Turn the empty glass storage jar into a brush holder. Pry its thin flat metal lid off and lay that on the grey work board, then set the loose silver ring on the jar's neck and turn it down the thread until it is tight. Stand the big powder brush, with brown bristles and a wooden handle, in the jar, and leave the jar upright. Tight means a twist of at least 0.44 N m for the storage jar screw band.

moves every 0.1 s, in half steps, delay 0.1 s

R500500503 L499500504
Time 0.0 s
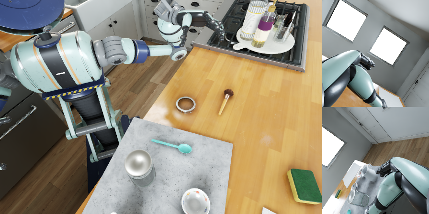C552 R393600306594528520512529405096t515488623i521606624m504606625r487607622e297647320 L526579377505529404404528503096t515512623i521394624m504394625r487393622e512645465

R520490504497504500500 L490506487504506501500
R553478508493508499500 L476520457512516502500
R588472511491512498500 L464536428517524501500
R610476512488516498500 L455546410523530501500
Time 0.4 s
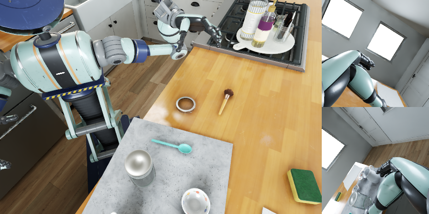C552 R400598306595529516508526404096t515488623i521606624m504606625r487607622e302644317 L522583371498535406404527512096t515512623i521394624m504394625r487393622e513644465

R613504512487520500500e614490473 L451548403526532501500
R605542515486522498500 L448548404524534502500
R591576516484522497500 L445548401524534502500
R575596513484522497500 L446548402523532501500
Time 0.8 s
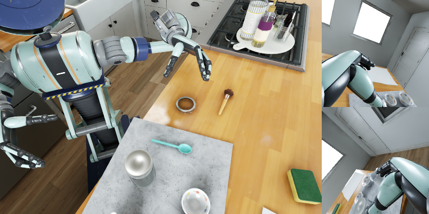C552 R424602308596529499494516402096t515488623i521606624m504606625r487607622e325641311 L510594350476551417410521539096t515512623i521394624m504394625r487393622e519635460

R555584509488518498500e529546519 L456540419518526500500
R535556508493512499500e494496498 L473524448513518500500
R520534507496506499500e461426475 L482512469507512501500
R516528509496504499500e453374466 L484510476507510501500
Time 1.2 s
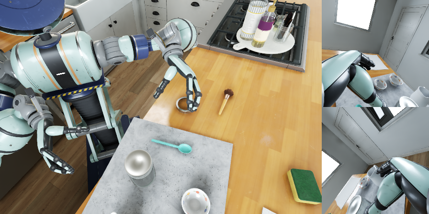C552 R435618309595527486483509402096t515488623i521606624m504606625r487607622e332647313 L502603335462561430419514556096t515512623i521394624m504394625r487393622e524623452

R515528507497506500500e468352470 L485512474507510501500
R516532503497506500500e490342484 L485514472507510501500
R516532500499506502500e511340499 L485514472506508500500
R517536504499506502500e540338515 L483514470507510501500
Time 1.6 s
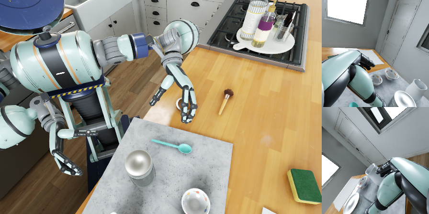C552 R439625309595526481479506402096t515488623i521606624m504606625r487607622e327617307 L498606328457565437423511563096t515512623i521394624m504394625r487393622e525617448

R519542505497506500500e566356530 L479516466509512502500
R520542504496508502500e581396534 L480516462510512501500
R521542502496508502500e581442529 L480518462508512499500
R523544504496508502500e580480523 L477520459508514499500
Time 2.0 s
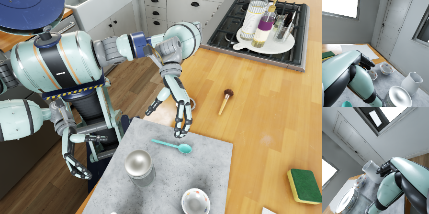C552 R443634309594525476474503403096t515488623i521606624m504606625r487607622e341586312 L494610320452569445429506570096t515512623i521394624m504394625r487393622e527610441

R525550505496510502500e575502516 L475522455510516501500
R520542507497508500500e562514513 L480518462510512501500
R510522506497504500500e529516503 L489508483504506501500
L496500499
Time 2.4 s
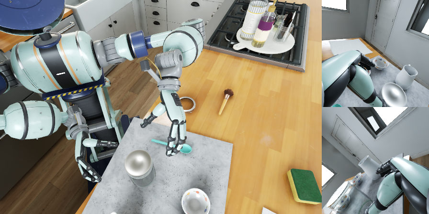C552 R448643309592524470469500405096t515488623i521606624m504606625r487607622e358583317 L489615312447572456436500577096t515512623i521394624m504394625r487393622e527602432

hold
R499496504
hold
hold
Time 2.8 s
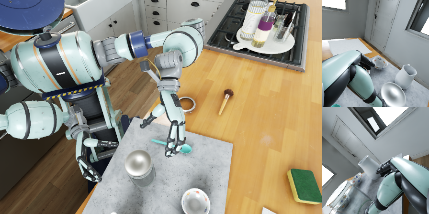C552 R448643309592524469469500405096t515488623i521606624m504606625r487607622e359584317 L489615312447572455436500577096t515512623i521394624m504394625r487393622e527602432

R502498504 L499496504
L498496506
hold
hold
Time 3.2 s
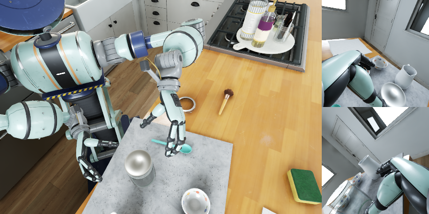C552 R448643310592524469469500405096t515488623i521606624m504606625r487607622e359584317 L489615312447572455436500577096t515512623i521394624m504394625r487393622e527602432

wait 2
Li498500500m500512501r500507501
Li496500500m500543488r500533498
Li495500500m502559464r502562474
Lm502545454r502556453
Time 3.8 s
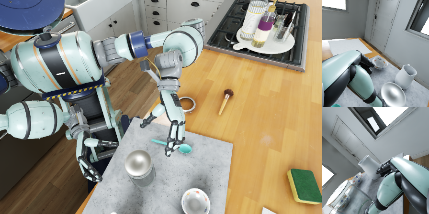C552 R448643310592524470469500405096t515488623i521606624m504606625r487607622e359584317 L489615312447572455436500577088t515512623i518395624m504423621r487414622e527602432

Li498500500m502521464r504531450
Lr502508471
Lm500502493
Lm500500496r500500495
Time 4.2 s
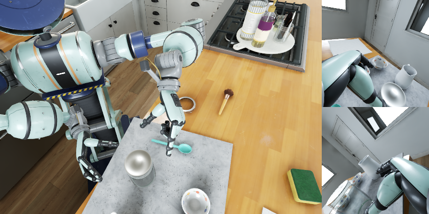C552 R448643310592524470469500405096t515488623i521606624m504606625r487607622e359584317 L489615312447572455436500577072t515512623i516395624m506456578r490460570e527602432

R509500502 Lm500500497
R531502497
R552506494e524530497 L493506499
R567510491e526554491 L478524489
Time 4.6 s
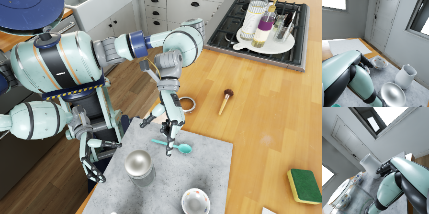C552 R453644309592524469469500405096t515488623i521606624m504606625r487607622e361585318 L489615312447572455436500577072t515512623i516395624m506456575r490460566e527602432

R574512489e531562492 L460542479
R576514488e537556500 L449554473e494464442
R564510489e535544506 L455550475501500498500e493466440
R544506495 L470532486e493474450
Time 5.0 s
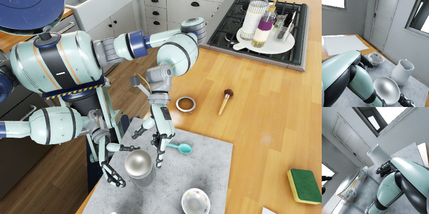C552 R469647306592524469469500405096t515488623i521606624m504606625r487607622e369595318 L480625307447572456436500577072t515512623i516395624m506456574r490460566e527599427

R525502498 L481520492e495480462
R514502499 L487512494e494482464
R508502499t500503501i500497501m500497500r500497500 L491510495e494484466
Rt500506501i500494501m500493500r500493500 L493508496e495486469
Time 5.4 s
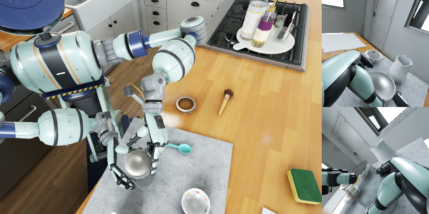C552 R474648305592524470469500405096t515488623i521606624m504606625r487607622e373598319 L476630304447572456436500577072t515512623i516395624m506456574r490460566e526596422

Rt500509501i500491501m500490500r500491500 L496504499e495488472
Rt500511500i500490500m500489500r500490500 L496502502
Rt500511500i500501500m500489500r500489500
Rt500511500m500501500r500489500
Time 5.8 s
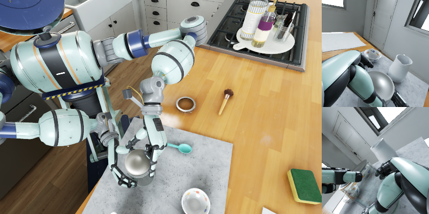C552 R474648304592524470469500405082t515499624i521595625m504595625r488596622e373598319 L476631304447572456436500577072t515512623i516395624m506456574r490460566e526595420

Rt500510501i500494501m500498500r500497500
Rt501522501i500483501m500494500r500497500
Rt501533499i499478501m500490500r500495500
R497498503i499483500
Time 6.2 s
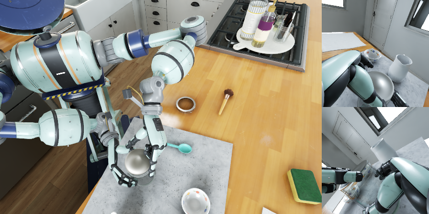C552 R474648305592524470469500405078t515501625i521594626m504595625r487593621e373598319 L476631304447572456436500577072t515512623i516395624m506456574r490460566e526595420

Rt501534497i499483500m500490500r500494500
Ri500482500
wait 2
L499500504t500497501i500503501
L498504506t500494502i499506502
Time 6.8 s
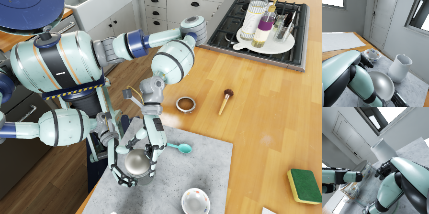C552 R474648305592524470469500405077t516502625i521593626m504594625r487592621e373598319 L476631304447572456436500577072t515512623i516395624m506456574r490460566e526595420

Lt500491501i500509501
Lt500489501i500510501
Lt500489500i500510500
Lt500490500i500510500
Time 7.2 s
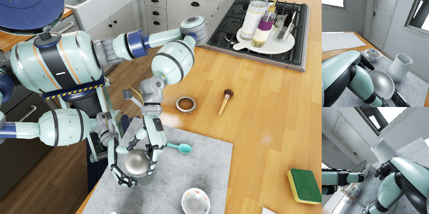C552 R474648305592524470469500405077t516502625i521593626m504594625r487592621e373598319 L475632304447572456436500577057t515503625i515405626m506456574r490460566e526595420

Lt499500500i500502500
Lt500496501i500506501m500500497r500500498
Lt500495501r500500497
Lt501491501i500508501m500500497
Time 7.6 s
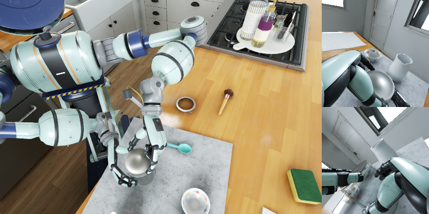C552 R474648305592524470469500405077t515502625i521593626m504594625r487592621e373598319 L475632304447572456436500577054t515501624i515407625m506456574r490460566e526595420

Lm500500497r500500497
Lm500500497r500500497
Lt500493500m501500497
Lm501500497r500500497
hold
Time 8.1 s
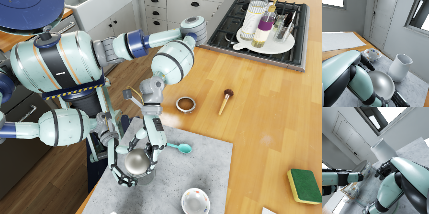C552 R474648305592524470469500405077t515502625i521593626m504594625r487592621e373598319 L475632304447572456436500577053t515500625i515407626m506456568r490460561e526595420

Lm500500497r500499498
L496498505498500499500
L492498506494500495500
L489494507492500494500m500499499r500499499
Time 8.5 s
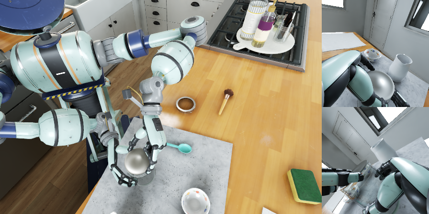C552 R474648305592524470469500405077t515502625i521593626m504594625r487592621e373598319 L475632304447572455436501577053t515500624i515407626m507456565r490459559e526595420

L485488508491500492500
L496478507498498496500
Rt500533497m501490500r501494501 L519462508509494505500
L548462511514488509500
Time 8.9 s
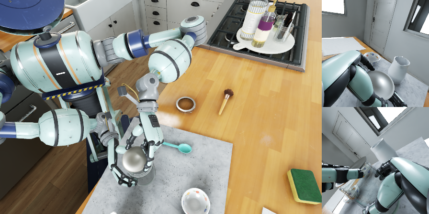C552 R474648305592524470469500405077t516502625i521593626m504594625r487592621e373598319 L474628305450573453436506576053t515500624i515407626m507455564r490458558e526595421

L578480516509480505500
L598496520508474499500
L603502521507474498500
L603504521505474497500
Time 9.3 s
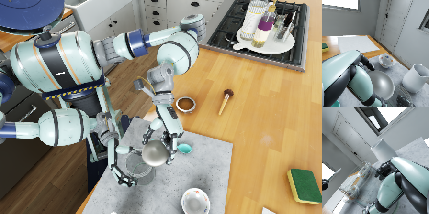C552 R474648305592524470469500405077t515502625i521593626m504594625r488592622e373598319 L489625307455575451426499567053t515500624i515407626m507455564r490458558e526596427

L603502521505472497500
L603504521507472495500e501508496
L601506520507472495500
L594524519508470496500
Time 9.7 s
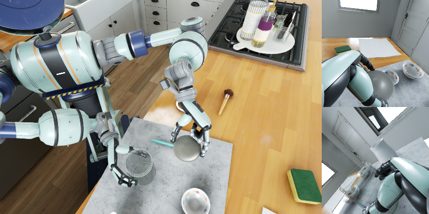C552 R474648305592524470469500405077t515502625i521593626m504594625r488592622e373598319 L515626311468578446413498549053t515500624i515407626m507455564r490458558e527601432

L582544517508466496500
L558570512508466496500
L528590508507468495500
L506596505505472497500
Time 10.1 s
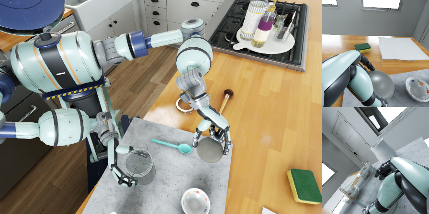C552 R474648305592524470469500405077t515502625i521593626m504594625r488592622e373598319 L530635313481581445405498530054t515500624i515407626m507455564r490458558e527603433

L497592503505476497500
L497572503503482497500
L499546504
L499524504
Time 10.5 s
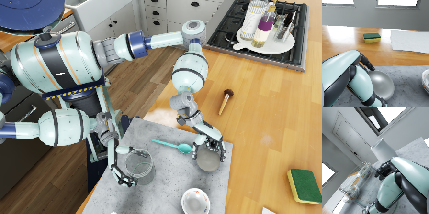C552 R474648305592524470469500405077t515502625i521593626m504594625r488592622e373598319 L532655313493583445401500512054t515500624i515407626m507455564r490458558e527602426

L499512504e496476468
L499506504
L499500504
L499500504
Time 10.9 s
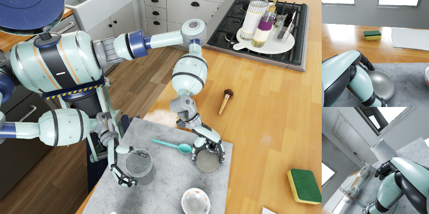C552 R474648305592524470469500405077t515502625i521593626m504594625r488592622e373598319 L532659313493583445401500512054t515500624i515407626m507455564r490458558e527601425

hold
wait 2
L499498504500498500500t500495501i500506501
L499498504500496500500t500498500i500502500
Lt500501500i500499500
